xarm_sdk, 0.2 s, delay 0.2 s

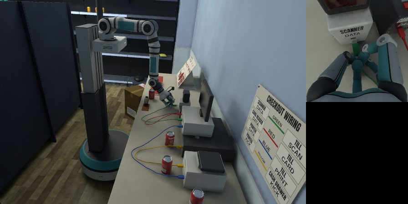R 622 -160 30, 68 -17 -72, -70 -45 -56, 15, tips 0 16 122, 19 -10 106, 7 6 134, 13 -17 89, -6 -3 133. Base. Camera 533 -1520 760, -5 88 -46, 100 8 5
arm.set_servo_cartesian([622.2, -160.4, 29.8, -142.2, -24.9, -75.3])
arm.set_gripper_position(82)
arm.move_thumb(0.0, 15.6, 121.6)
arm.move_index(18.9, -10.1, 106.1)
arm.move_middle(7.2, 6.2, 134.1)
arm.move_ring(13.2, -17.3, 88.6)
arm.move_little(-6.0, -3.1, 132.7)
base.move(0.0, 0.0, 0.0)

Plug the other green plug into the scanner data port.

arm.set_servo_cartesian([624.9, -159.7, 31.1, -144.4, -24.7, -74.0])
arm.set_gripper_position(63)
arm.move_thumb(0.0, 18.0, 118.9)
arm.move_index(18.9, -10.2, 105.4)
arm.move_middle(-3.0, -1.0, 124.5)
arm.move_ring(12.2, -16.5, 93.4)
arm.move_little(3.8, 1.9, 123.7)
